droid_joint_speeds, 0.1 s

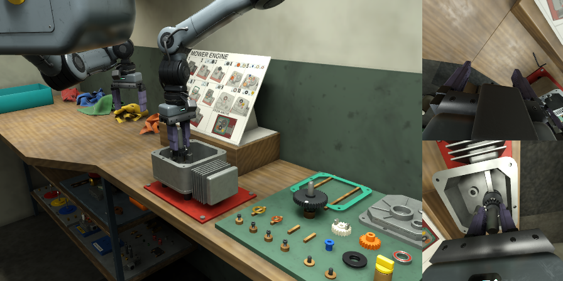R joints 84 16 -116 101 -63 -11 113, 386 -57 152, 0 0 -100, -88 48 0, 31. L joints 40 -7 25 59 -77 -111 60, 590 229 193, 0 0 -100, 0 -100 0, 94. Torso joints 657. Base. Camera -512 -499 521, 88 34 -34, 34 -94 -4

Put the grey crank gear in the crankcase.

[-0.04, -0.01, -0.02, -0.03, 0.03, -0.03, -0.02, 0.77, 0.00, 0.00, 0.00, 0.00, 0.00, 0.00, 0.00, 0.00, 0.000, 0.000, 0.000, 0.00]
